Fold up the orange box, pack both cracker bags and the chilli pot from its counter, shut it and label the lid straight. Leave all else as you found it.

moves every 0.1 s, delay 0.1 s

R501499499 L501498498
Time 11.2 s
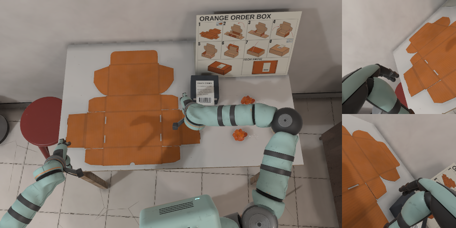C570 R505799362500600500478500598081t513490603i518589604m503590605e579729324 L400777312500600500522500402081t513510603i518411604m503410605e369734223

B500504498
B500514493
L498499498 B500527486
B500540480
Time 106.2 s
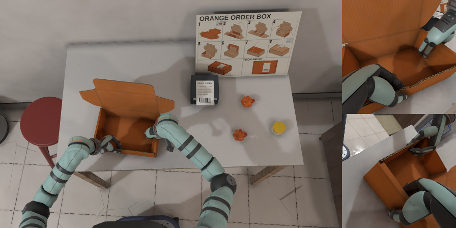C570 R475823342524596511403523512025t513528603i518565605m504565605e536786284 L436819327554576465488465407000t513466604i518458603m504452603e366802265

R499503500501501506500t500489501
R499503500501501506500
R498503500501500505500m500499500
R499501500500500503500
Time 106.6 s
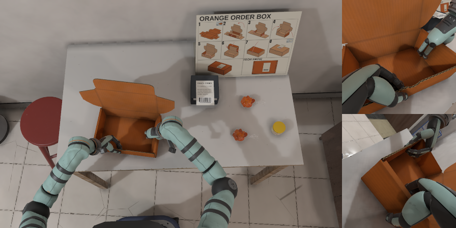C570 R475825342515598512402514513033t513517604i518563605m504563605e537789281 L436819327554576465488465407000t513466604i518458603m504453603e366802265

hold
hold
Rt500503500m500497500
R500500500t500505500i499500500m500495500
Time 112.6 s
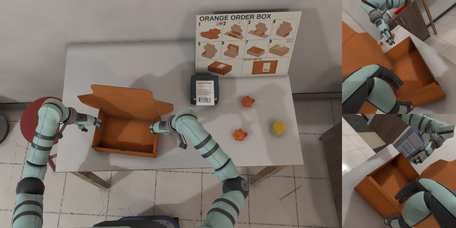C570 R480805341501600507401500516037t513515604i517564605m503564605e546782282 L410805348500600496400500493036t513485604i517436605m503436605e367784284

L494505509511519500500
L498500502
hold
L499499499500500500500
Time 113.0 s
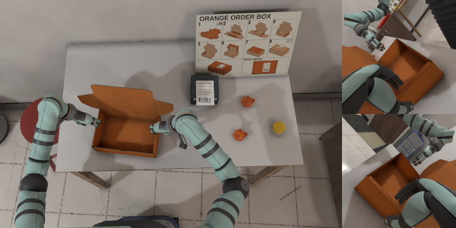C570 R480805341501600507401500516037t513515604i517564605m503564605e546782282 L408806351500600506400500510036t513485604i517436605m503436605e369783286

L500499499
hold
hold
hold
hold
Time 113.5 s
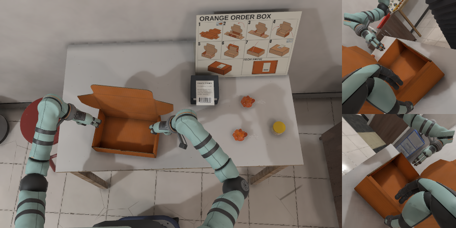C570 R480805341501600507401500516037t513515604i517564605m503564605e546782282 L408806351501600506401500510036t513485604i517436605m503436605e369783286

L500498498
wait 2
R500505498 L498504496
R499511498 L496510495500499500500
R499512498 L496511496
R500511498500499500500 L498510498
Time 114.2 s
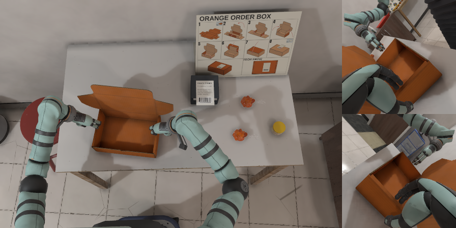C570 R480809341501600507401500516036t513515604i517564605m503564605e545784280 L407809350501600506400500509036t513485604i517436605m503436605e368785284

R501512499 L498512498
R502515500i501500501 L498515499i501500501m500499501
R502516500m500501501 L497516501
R502517501i502500501 L497517501
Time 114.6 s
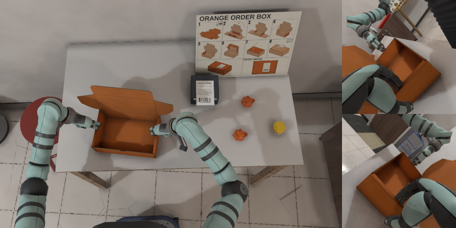C570 R480810340499600508401497516036t513515604i517564605m503563604e545785280 L407810349503600507400502509035t513485604i517437604m503438603e369785284

R502517501m501501502 L497517501i502500501
Lm500497503
Rm501502503 L497517501499500504500m501497503
Ri503500501 Li503499502m501496504
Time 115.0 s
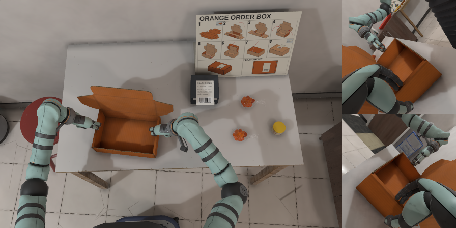C570 R480810340497600508401496516036t513515604i517564605m503563604e545786279 L408810349504600507400503509035t513485604i517437604m503438603e369786284

hold
Ri503500502m500502504 L496517501m500495504
Li503498502
Ri503501502m500503504 Lm500495504
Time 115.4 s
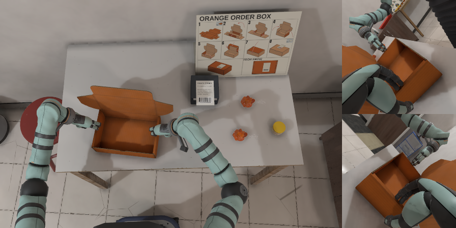C570 R480810340497600509401496516036t513515604i517563606m504563605e545786279 L407810349504600507400504509035t513485604i517437606m504438605e369786284

R502515501i503501501 L497516501i503498501m500494504
R502505501 L497506501
R503493501498501496500 L496493501498499504500
R508485500499507497500m500503503 L494485500497493502500m500495503
R515479497499515499500t500499500i499500499m500502500 L491479498496485499500t500498500i499505499m500502499
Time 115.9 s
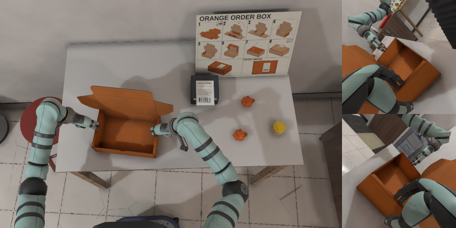C570 R481808341500600507402498518038t513515604i520565607m504566608e548783280 L406808350502600505400502506039t513485604i520435607m504433608e366784284

R527481492499526500500t500493500i498506499m500505498e523495483 L484479494493475496500i498503499m500505498e486502489
R537487490499535501500t500488500i498512499m500510497e526499475 L479484492491467493500m500505497
R541492492499538501500t500483500i499516499m500514498e526498473 L477489494490464492500
R543495496498537501500t500486500i499514500m500513499e524495474 L476491496490463492500
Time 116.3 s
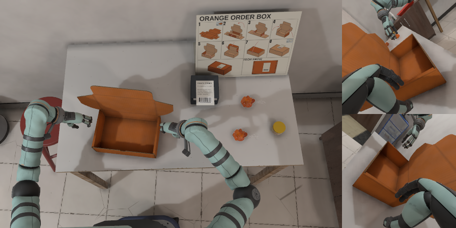C570 R494801338502600505418498558053t512507605i518572606m504573606e559781270 L399800348510599496407508465033t513483604i518438606m504437606e358787277

R551501502498532502500e522495473 L476492497489462492500
R560506505499526501500e520496472 L478492496490465492500
R565509506499524500500e517497473 L487494496494479495500
R566510507499524501500e513497477
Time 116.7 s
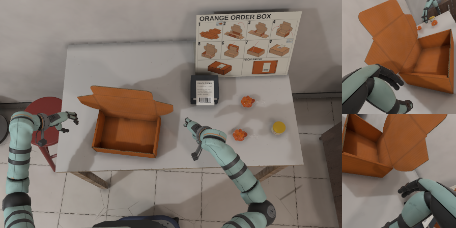C570 R522803340501600502457498590076t512495605i518584606m504583605e569779257 L389797346526596490439508421033t513483604i518438606m504438605e351790269

R567511508499524501500e510497481 L499500499500499500500
R567511508499523500500e508497485 L500500500
R567510507499523500500e505498489
R562509506499522500500e503499494
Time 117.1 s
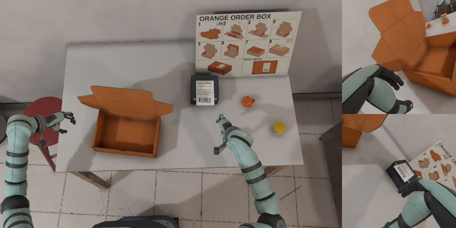C570 R548807343500600501487499599076t512495605i518584606m504583605e573777250 L389797346526596490440508420033t513483604i518438606m504438605e351790269

R538506503499514499500
R512502501500505499500
R501499500
R499499499
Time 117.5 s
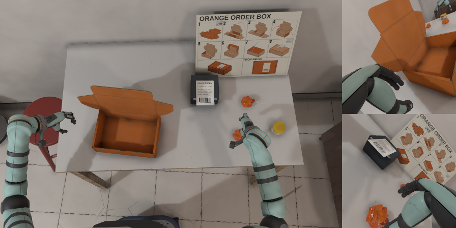C570 R561809344500600500504500600076t512495605i518584606m504583605e573777249 L390797346526596490440508420033t513483604i518438606m504438605e351790269

hold
hold
R499512499
R499524498
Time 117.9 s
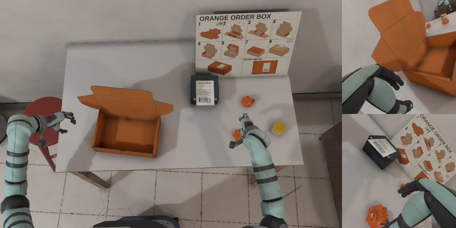C570 R561811344500600500504500600076t512495605i518584606m504583605e573778249 L389797346526596490440508420033t513483604i518438606m504438605e351790269

R499527498
R499525499
R500524499
R500523499
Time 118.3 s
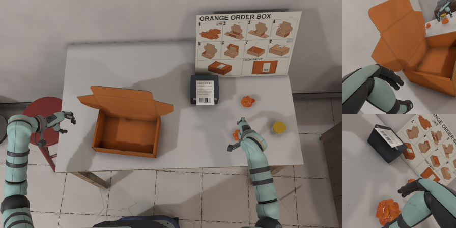C570 R561823344500600500504500600076t512495605i518584606m504583605e570783247 L389797346526596490440508420033t513483604i518438606m504438605e351790269

R499514499
hold
hold
Rt500502500i500499500m500497500
Rt500508500i500493500m500491500
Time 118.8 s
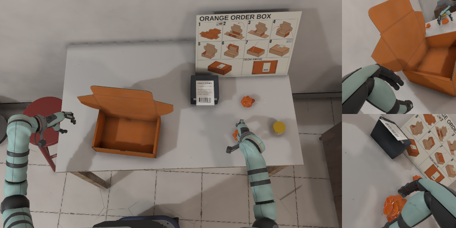C570 R561827344500600500504500600073t513496605i517583606m504582605e569785247 L389797346526596490440508420033t513483604i518438606m504438605e351790269

Rt500511500i500490500m500488500
Rt500511500i500491499m500488500
Rt500509500i500491499m500495500
Rt500504500i500497500m500496500
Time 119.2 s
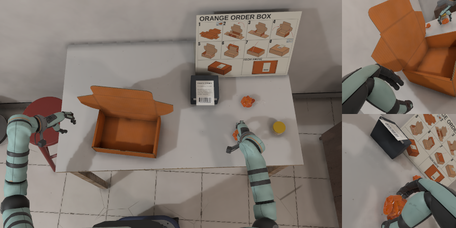C570 R561827344500600500504500600052t513507605i517572605m504571605e569785247 L389797346526596490440508420033t513483604i518438606m504438605e351790269

Rt500503500i500496500
hold
Rt500503500
Rt500503500i500498500m500498500
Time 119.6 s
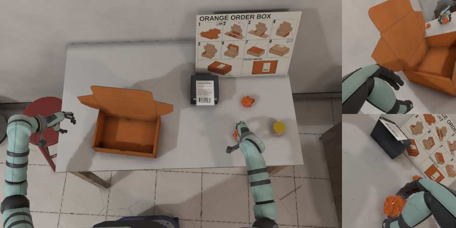C570 R561827344500600500504500600046t513510605i517569605m504569605e569785247 L389797346526596490440508420033t513483604i518438606m504438605e351790269

Rt500503500i500498500
Rt500503500i500497500m500498500
Rt500503500m500498500
Rt500503500i500497500m500497500
R499492499
R499475499500499500500
R492464498500497500500
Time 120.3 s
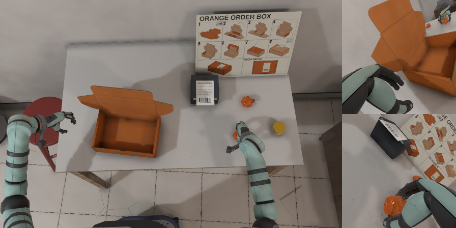C570 R561825344500600500503500600042t513512605i517566605m504566605e570783247 L389797346526596490440508420033t513483604i518438606m504438605e351790269

R476468496500491500500
R460476494500485500500m500499500e500496507
R447480493500480500500t500501500e496500510
R440482493500477500500e495500515
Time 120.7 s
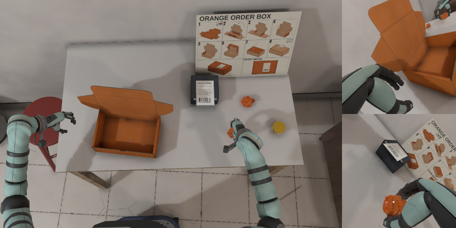C570 R545812342500600500483500598041t513512605i517566605m504565605e571780250 L389797346526596490440508420033t513483604i518438606m504438605e351790269

R438482492500477501500e493499519
R437482492499476501500e490500523
R437482492499476501500
R437483492500476501500
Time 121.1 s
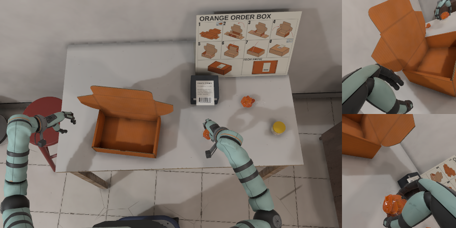C570 R522806340501600500453500588041t513512605i517566605m504565605e567780259 L389797346526596490440508420033t513483604i518438606m504438605e351790269

R437482494500477501500
R436483496500478501500e473501537
R436486500500479501500e466503539
R436489503500480501500e461501539
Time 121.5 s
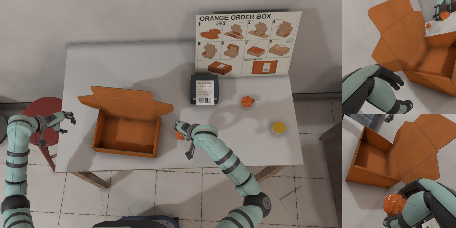C570 R494799338500600500427500568041t513512605i517566605m504565605e557779275 L389797346526596490440508420033t513483604i518438606m504438605e351790269

R435492503500480500500e457500537
R435494503500480500500e452500533
R436498503500480501500
R435500503501480501500
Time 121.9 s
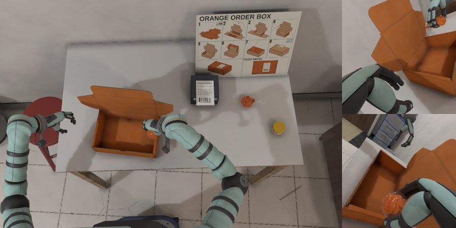C570 R466797340501600499410501543041t513512605i517566605m504565605e537779289 L389797346526596490440508420033t513483604i518438606m504438605e351790269

R436503503501481501500
R436506503500481501500
R436510503500481501500
R447510502501484501500
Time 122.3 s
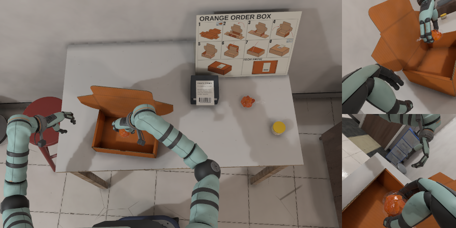C570 R438799342500600499401501514041t513512605i517566605m504565605e512775298 L389797346526596490440508420033t513483604i518438606m504438605e351790269

R472505500
R493500499501498501500
hold
hold
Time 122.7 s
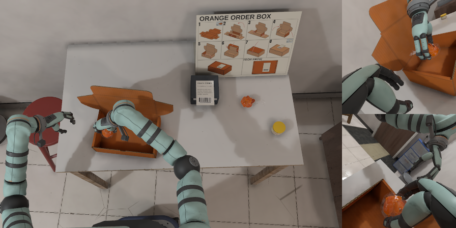C570 R427801342500600500400500503041t513512605i517566605m504565605e505774298 L389797346526596490440508420033t513483604i518438606m504438605e351790269

hold
hold
R502498500
hold
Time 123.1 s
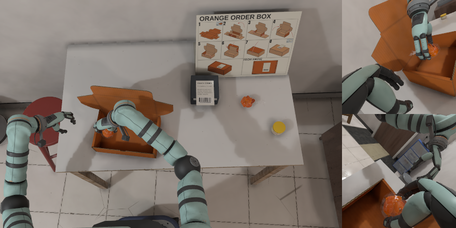C570 R427801343500600500400500503041t513512605i517566605m504565605e505774298 L389797346526596490440508420033t513483604i518438606m504438605e351790269

hold
hold
hold
R501515499
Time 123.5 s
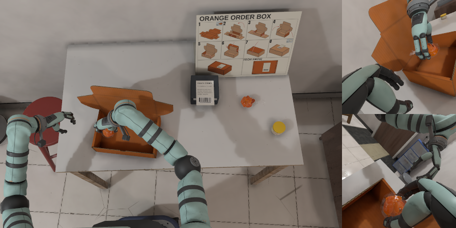C570 R427802343500600500400500503041t513512605i517566605m504565605e505774298 L389797346526596490440508420033t513483604i518438606m504438605e351790269

R501531499
R501534499
R501531499
R501526499
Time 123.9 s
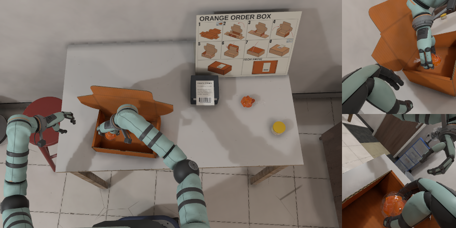C570 R427816343500600500400500503041t513512605i517566605m504565605e503780295 L389797346526596490440508420033t513483604i518438606m504438605e351790269

R501521499
R501519498
R501517498
R501510499t500498500i500503500m500503500
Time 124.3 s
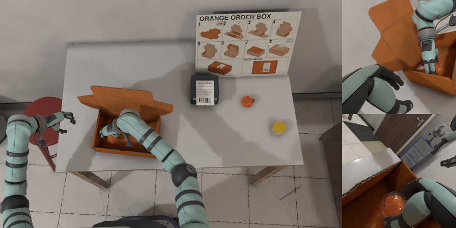C570 R427826343500600500400500503041t513512605i517566605m504565605e502783292 L389797346526596490440508420033t513483604i518438606m504438605e351790269

Rt500492500i500509500m500509500
Rt500488500i500512500m500513500
Ri500510500m500511500
hold
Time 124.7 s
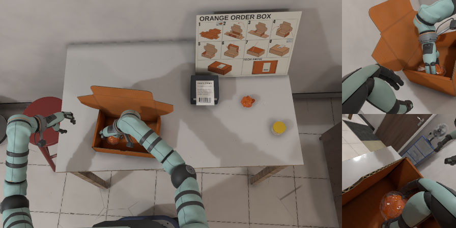C570 R427827343500600500400500503062t512502605i517577606m504576606e502783292 L389797346526596490440508420033t513483604i518438606m504438605e351790269

hold
hold
hold
hold
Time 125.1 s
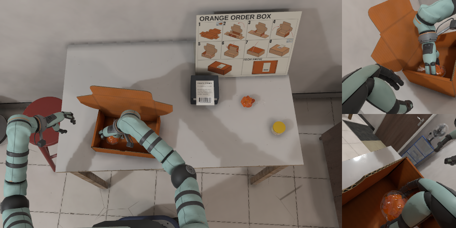C570 R427826343500600500400500503067t512499605i517579606m504579606e502783292 L389797346526596490440508420033t513483604i518438606m504438605e351790269

hold
R502498498
hold
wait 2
R501477499 L500491484
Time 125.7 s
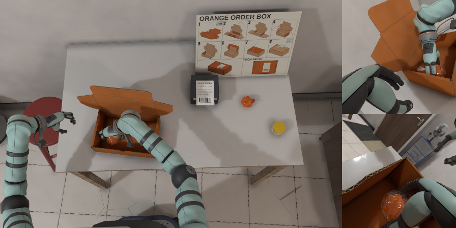C570 R428826343500600500400500503067t512499605i517579606m504579606e502784292 L389797346526596490440508420033t513483604i518438606m504438605e351790269

R501455499 L499484472
R502447498e504483511 L499488478
R506449498500502500500t500496500i500504500m500504500
R524464498500507500500i500505500m500505500
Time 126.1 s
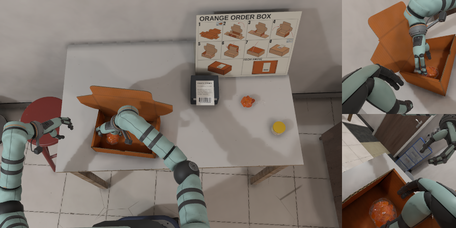C570 R428806342500600500400500505069t512499605i517580606m504580606e505777296 L388793338526596491440508420033t513483604i518438606m504438605e346790264

R544482497500513500500
R560493496499517500500
R568496495499519500500 L502497498
R569497494499521500500e556509477
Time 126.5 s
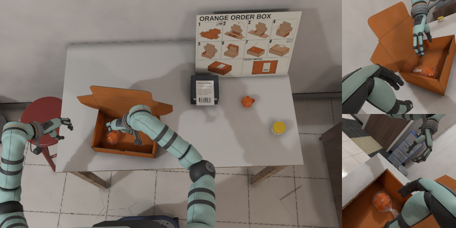C570 R448801341500600500403500524076t512495605i517584605m504584606e528780292 L389793339526596490440508420033t513483604i518438606m504438605e346790264

R569498494499521500500e553507473
R569499495500521500500e551502470
R569499495500521499500e548498467
R570498494499521499500e544495465
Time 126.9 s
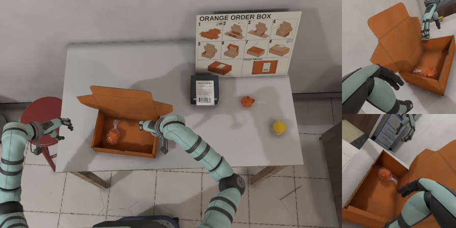C570 R478800339499600501416499554076t512495605i517584605m504584606e551781278 L389793338526596490440508420033t513483604i518438606m504438605e346790264

R569499497499521500500e539493465
R566501509499521500500e528493474
R562504523499521499500e516495485
R559506532500521499500e507496495
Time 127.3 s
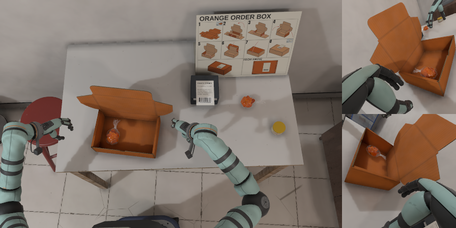C570 R507801341499600500437500577076t512495605i517584605m504584606e564779267 L389793338526596490440508420033t513483604i518438606m504438605e346790265

R558506536500521499500e502496501
R558506537500522499500e498496506
R558505537501522499500
R558506536501522499500
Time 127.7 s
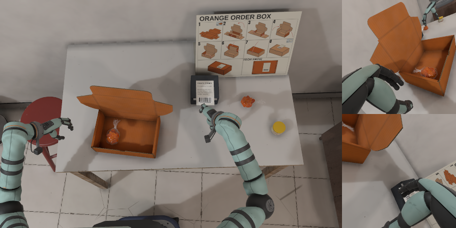C570 R532803357499600499464500593076t512495605i517584605m504584606e564776269 L389793339526596490440508420033t513483604i518438606m504438605e346790264

R558506536501522499500
R558506537501522499500
R554506534501520499500
R533503520501513498500
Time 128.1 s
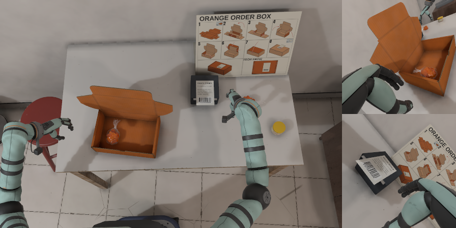C570 R557806373498600500496500600076t512495605i517584605m504584606e558771279 L389793338526596490440508420033t513483604i518438606m504438605e346790264

R511500506
hold
hold
R500499498500500500500
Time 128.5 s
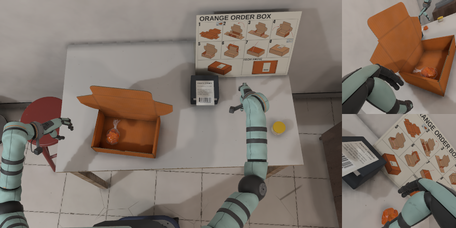C570 R563807377500600500503500600076t512495605i517584605m504584606e557770280 L389793338526596490440508420033t513483604i518438606m504438605e346790264

hold
R499499499 L500499500
L499499500
hold
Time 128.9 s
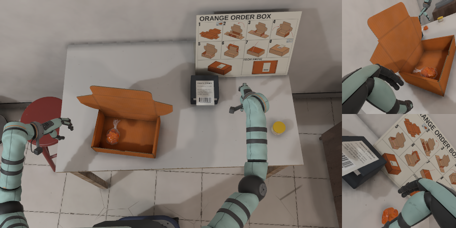C570 R563807377500600500503500600076t512495605i517584605m504584606e557770280 L389793339526596490440508420033t513483604i518438606m504438605e346790265

hold
R500498499 L500498499
hold
B502496500
B507486500
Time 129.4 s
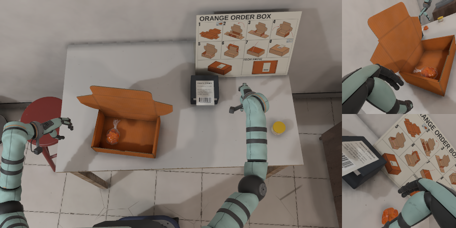C570 R563807377500600500503500600076t512495605i517584605m504584606e558770281 L389793339526596490440508420033t513483604i518438606m504438605e347790265

B512476500
B513474500
B509482500
hold
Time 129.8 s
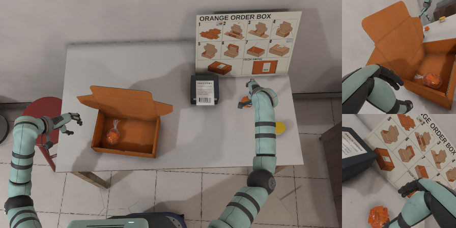C570 R575809383499600499503501600076t512495605i517584605m504584606e567770286 L400793345525596490440507420033t513483604i518438606m504438605e356790270

hold
hold
hold
hold
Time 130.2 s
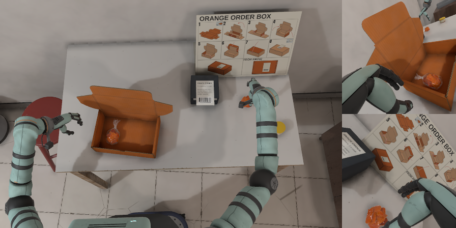C570 R572806381500600500503500600076t512495605i517584605m504584606e567770286 L397793343526596491440508420033t513483604i518438606m504438605e356790270

hold
hold
hold
hold
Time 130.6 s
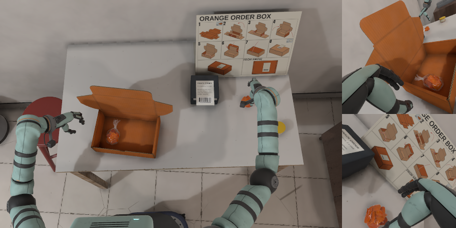C570 R573808382500600500503500600076t512495605i517584605m504584606e567770286 L399793344525596490440508420033t513483604i518438606m504438605e356790270

hold
R499512499
R499526499
R499530499
